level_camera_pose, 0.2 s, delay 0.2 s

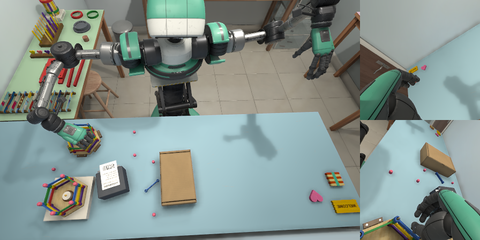R -429 795 333, -3 100 3, 95 4 -29, 7, tips 18 37 124, 22 61 123, 5 58 123, -12 57 120, -28 69 109. L 491 512 531, 0 100 -1, -20 1 98, 96, tips 15 12 123, 21 -106 124, 4 -106 125, -13 -107 122, -28 -104 102. Base. Camera 912, 1 88 48, 100 -1 0
R393699333497600503595504471007t500500500i500500500m500500500r500500500l500500500 L623628383500600499480501598096t500500500i500500500m500500500r500500500l500500500 B500500500

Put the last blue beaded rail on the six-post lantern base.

R413697320498600503592503460016t497493501i499502502m498504502r500505501l500496500 L623628382
